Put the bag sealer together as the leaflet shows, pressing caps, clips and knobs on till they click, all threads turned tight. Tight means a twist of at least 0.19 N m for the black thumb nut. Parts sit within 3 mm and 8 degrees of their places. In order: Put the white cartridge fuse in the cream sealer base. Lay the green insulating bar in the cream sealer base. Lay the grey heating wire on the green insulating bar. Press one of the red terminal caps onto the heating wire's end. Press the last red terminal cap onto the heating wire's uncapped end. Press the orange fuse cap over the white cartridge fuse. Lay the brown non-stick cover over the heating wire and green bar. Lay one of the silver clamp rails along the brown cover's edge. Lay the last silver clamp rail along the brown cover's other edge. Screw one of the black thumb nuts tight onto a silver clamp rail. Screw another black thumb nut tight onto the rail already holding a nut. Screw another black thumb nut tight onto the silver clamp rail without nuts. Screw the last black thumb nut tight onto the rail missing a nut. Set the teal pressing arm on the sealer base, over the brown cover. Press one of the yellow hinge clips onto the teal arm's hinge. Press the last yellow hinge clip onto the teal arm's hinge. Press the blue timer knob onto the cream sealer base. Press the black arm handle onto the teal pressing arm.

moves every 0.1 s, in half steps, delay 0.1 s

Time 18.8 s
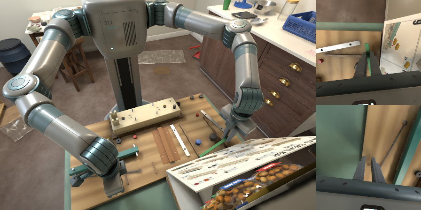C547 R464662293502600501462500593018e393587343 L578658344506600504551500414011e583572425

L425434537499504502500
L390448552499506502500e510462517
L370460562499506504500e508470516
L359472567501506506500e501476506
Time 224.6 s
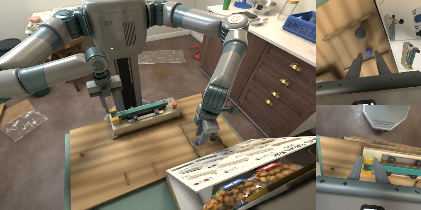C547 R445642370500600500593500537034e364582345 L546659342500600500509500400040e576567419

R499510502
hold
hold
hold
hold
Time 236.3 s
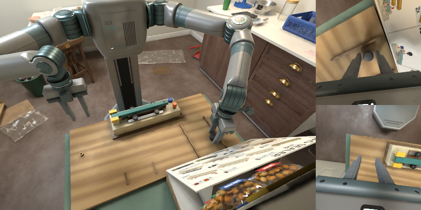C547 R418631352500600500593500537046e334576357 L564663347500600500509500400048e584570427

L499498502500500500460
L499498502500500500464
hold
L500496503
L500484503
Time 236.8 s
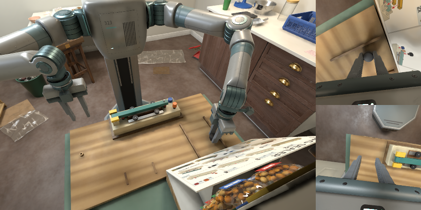C547 R418631352500600500593500537046e334576357 L563663347500600500509500400031e583570426

L498464503
L489434509
L473410520e505450513
L448402539e508442520
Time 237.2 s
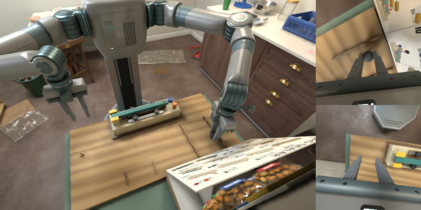C547 R418631352500600500593500537046e334576357 L563658347500600500509500400031e584567427

L424408556e507440522
L404426570e505448521
L395442575e501454516
L387456580e497462508
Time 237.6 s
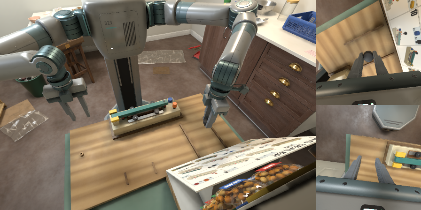C547 R418631352500600500593500537046e334576357 L551642356501600499509499400031e586556432

L385466583e491470499
L382472583e487470494
L383478582e480474483
L387484580e476474478
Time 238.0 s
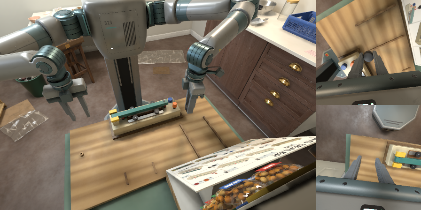C547 R418631352500600500593500537046e334576357 L531635370501600499509499400031e585549433

L395490575e472480473
L411492564e472482473
L430496551
L454502534
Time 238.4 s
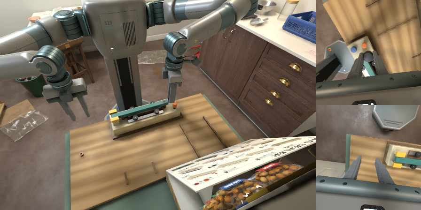C547 R418631352500600500593500537046e334576357 L512633383501600499509499400031e580544429

L473508520
L489514509
L497514505
L500510503
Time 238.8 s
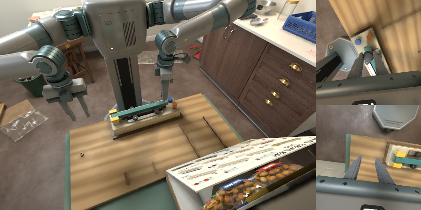C547 R418631352500600500593500537046e334576357 L506634387500600500509500400031e578544426

hold
hold
hold
L502500501
L502502501
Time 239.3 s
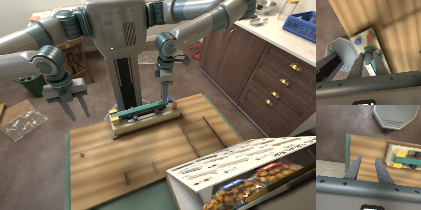C547 R418631352500600500593500537046e334576357 L506635387500600500509500400031e578545426

L502506501
L502510501
L500516503
L500518503
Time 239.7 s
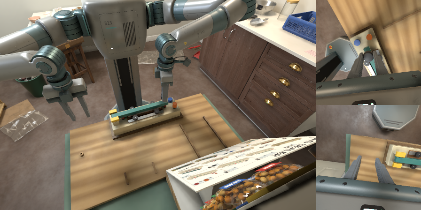C547 R418631352500600500593500537046e334576357 L506637387500600500509500400031e578545426

L500514503
hold
hold
hold
L500510503
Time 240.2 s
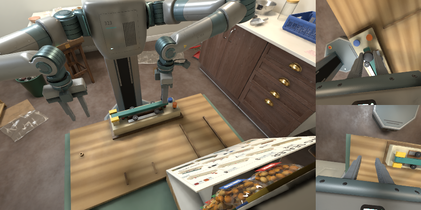C547 R418631352500600500593500537046e334576357 L506639387500600500509500400031e578547425

L500518503
L500524503
L500528503
L500530503
L500526503
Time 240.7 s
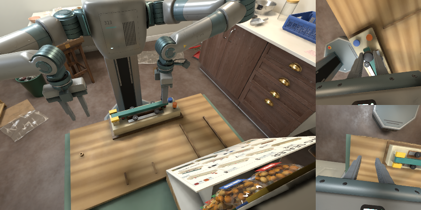C547 R418631352500600500593500537046e334576357 L506639387500600499509499400031e578548425

L500516503
L500504503
L500492503
L500484503e499484504
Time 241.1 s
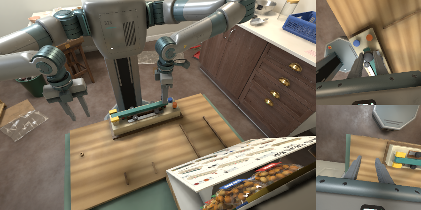C547 R418632352500600500593500537046e334577357 L506640387500600500509500400031e578548425

L500482503e498484503
L499484504e500490503
hold
L500496503499500502500
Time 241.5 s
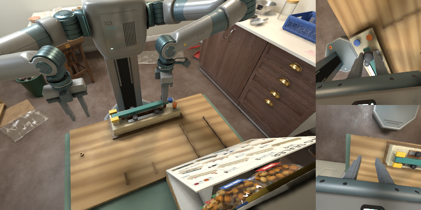C547 R418631352500600500593500537046e334576357 L506638387500600500509500400031e577545425

hold
L500500503
L500504503
L500510503
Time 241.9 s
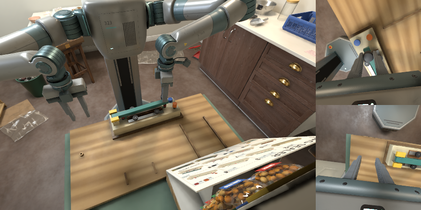C547 R418631352500600500593500537046e334576357 L506637387500600500509500400031e578546426

L500510503
L500508503500500500515
L499504502
hold
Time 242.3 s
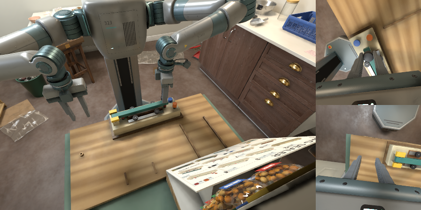C547 R418631352500600500593500537046e334576357 L506639387499600500509500400036e578547426

hold
L500496503
L500482503
L503464502
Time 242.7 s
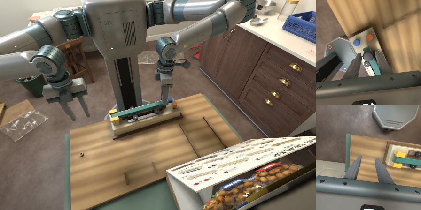C547 R418631352500600500593500537046e334576357 L506639387499600500509500400046e578547425

L515454503
L534456504
L571466506
L609478509e560502582
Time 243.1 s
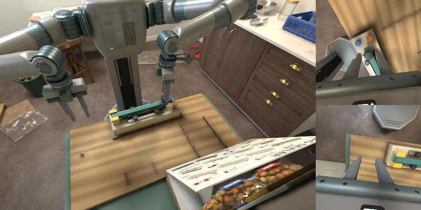C547 R418631352500600500593500537046e334576357 L508633387500600500509500400046e580544429

L640488513e570512601
L652494514e569520607
L651500511e560528602
L641504512e549528591
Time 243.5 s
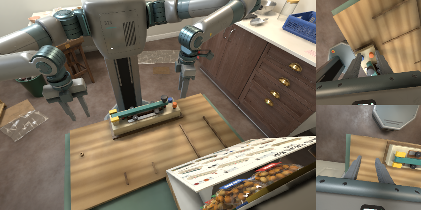C547 R418631352500600500593500537046e334576357 L530630388499600500509500400046e592545446

L609506509
L576508507
L538506505
hold
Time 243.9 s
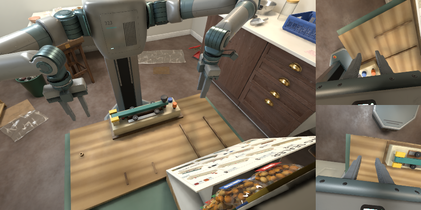C547 R418631352500600500593500537046e334576357 L552631390499600500509500400046e599550460

L502500501
hold
hold
hold
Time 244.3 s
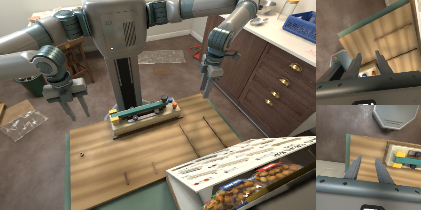C547 R418631352500600500593500537046e334576357 L554632390499600500509500400046e599550461

hold
hold
hold
hold
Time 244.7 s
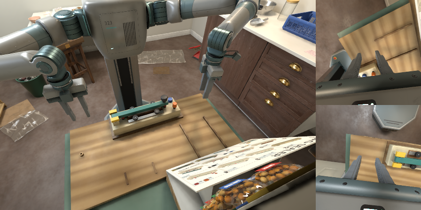C547 R418631352500600500593500537046e334576357 L554632390499600500509500400046e599550461

hold
hold
hold
hold
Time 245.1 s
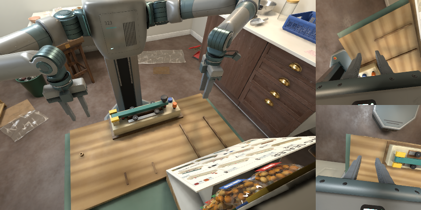C547 R418631352500600500593500537046e334576357 L554632390499600500509500400046e599550461

done
